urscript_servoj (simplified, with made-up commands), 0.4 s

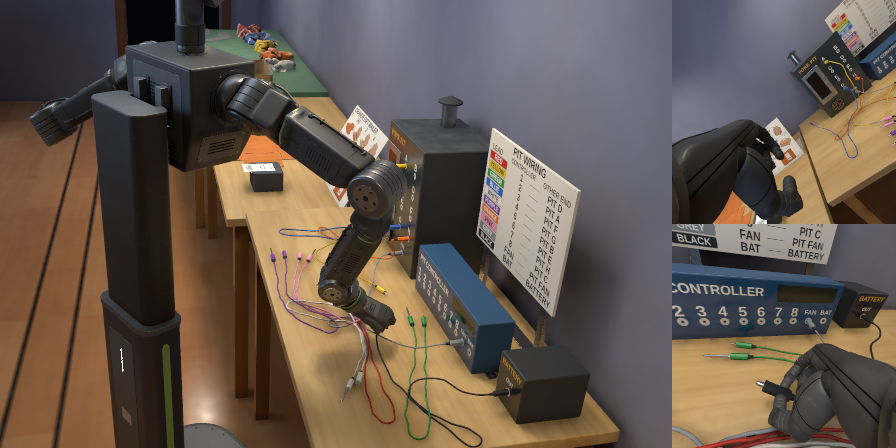R joints 46 67 -129 101 -29 -61 -162, 306 -396 44, 45 29 -85, 47 -88 -5, 2, tips 15 27 91, 16 46 92, 5 38 53, -8 36 47, -19 35 43. L joints -50 34 59 132 95 -60 -39, 300 399 345, 31 -14 -94, -85 40 -34, 13, tips 14 -21 90, 14 -57 92, 5 -36 62, -8 -34 55, -18 -33 50. Torso joints 933. Base. Camera -831 -1379 994, 64 65 -42, 73 -68 5
right: servoj([0.7996, 1.1610, -2.2557, 1.7684, -0.5143, -1.0686, -2.8224])
right: rq_move(248)
right: set_thumb([0.015, 0.027, 0.091])
right: set_index([0.016, 0.046, 0.092])
right: set_middle([0.005, 0.038, 0.053])
right: set_ring([-0.008, 0.036, 0.047])
right: set_little([-0.019, 0.035, 0.043])
left: servoj([-0.8777, 0.5883, 1.0352, 2.3022, 1.6571, -1.0478, -0.6799])
left: rq_move(214)
left: set_thumb([0.014, -0.021, 0.090])
left: set_index([0.014, -0.057, 0.092])
left: set_middle([0.005, -0.036, 0.062])
left: set_ring([-0.008, -0.034, 0.055])
left: set_little([-0.018, -0.033, 0.050])
set_torso([0.933])
set_base([0.000, 0.000, 0.0000])

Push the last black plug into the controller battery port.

right: servoj([0.9050, 1.4153, -2.1745, 1.9284, -0.2869, -0.9337, -2.7533])
right: rq_move(255)
right: set_thumb([0.016, 0.044, 0.081])
right: set_index([0.018, 0.031, 0.081])
right: set_middle([0.005, 0.037, 0.054])
right: set_ring([-0.009, 0.036, 0.047])
right: set_little([-0.018, 0.035, 0.043])
left: rq_move(215)
left: set_thumb([0.014, -0.022, 0.090])
left: set_little([-0.017, -0.033, 0.050])
set_base([0.000, 0.000, -0.0002])
